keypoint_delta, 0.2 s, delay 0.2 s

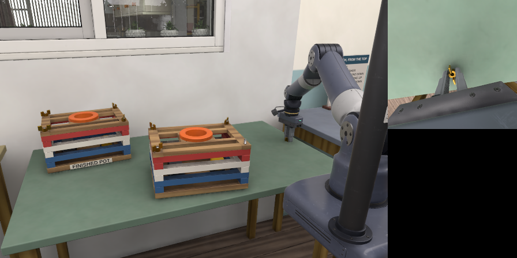R 455 534 1329, 0 100 0, -45 0 89, 17. Base. Camera 549, 0 34 94, 100 0 0

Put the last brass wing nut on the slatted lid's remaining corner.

R483447477499500504503500495 B500500500
